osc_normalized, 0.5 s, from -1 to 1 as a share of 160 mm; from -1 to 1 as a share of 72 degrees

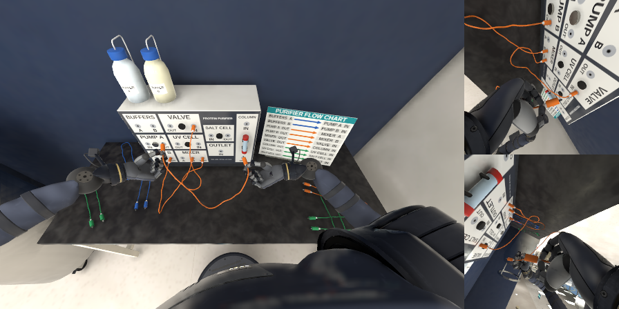R 410 -149 295, 37 86 35, 1 37 -93, 0, tips 17 35 106, 19 52 108, 7 44 65, -10 42 58, -22 42 52. L 522 109 331, 32 -93 20, -16 16 97, 0, tips 18 -37 107, 19 -52 108, 6 -45 64, -10 -43 57, -22 -41 52. Base. Head -16 52. Camera 123 -21 763, 60 -17 -78, -28 -96 0

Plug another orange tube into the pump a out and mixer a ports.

[0.013, -0.200, -0.027, 0.044, 0.238, -0.071, 0.99, 0.000, 0.014, -0.003, 0.001, -0.012, -0.003, 0.000, 0.008, -0.015, -0.006, 0.007, -0.006, 0.002, -0.004, 0.001, 0.000, 0.000, 0.000, 0.000, 0.000, 0.000, 1.00, 0.000, 0.000, 0.000, 0.000, 0.000, 0.000, 0.000, 0.000, 0.000, 0.000, 0.000, 0.000, 0.000, 0.000, 0.000, 0.000, 0.000, 0.000, 0.000, 0.000]
